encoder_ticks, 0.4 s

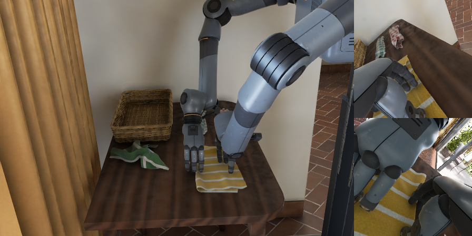R joints 73 31 -126 85 38 5 33, 461 11 17, 1 1 -100, 8 100 1, 44, tips 16 16 123, 26 76 125, 6 77 125, -15 77 121. L joints 62 44 -119 92 -29 8 80, 353 24 17, -1 0 -100, 8 100 -1, 44, tips 17 -15 124, 26 -75 125, 6 -77 124, -15 -77 121. Torso joints 763. Base. Camera 538 1063 648, -1 -92 -40, -100 3 -4
2875,2404,620,3018,2485,2103,2424,44,16,16,123,26,76,125,6,77,125,-15,77,121,2758,2545,692,3099,1713,2144,2953,44,17,-15,124,26,-75,125,6,-77,124,-15,-77,121,763,0,0,2048

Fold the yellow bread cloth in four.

2868,2395,618,3002,2488,2113,2422,24,17,19,123,26,69,125,6,69,125,-15,68,121,2749,2539,696,3087,1714,2148,2947,31,17,-21,124,25,-68,125,6,-69,124,-15,-70,121,762,0,0,2048
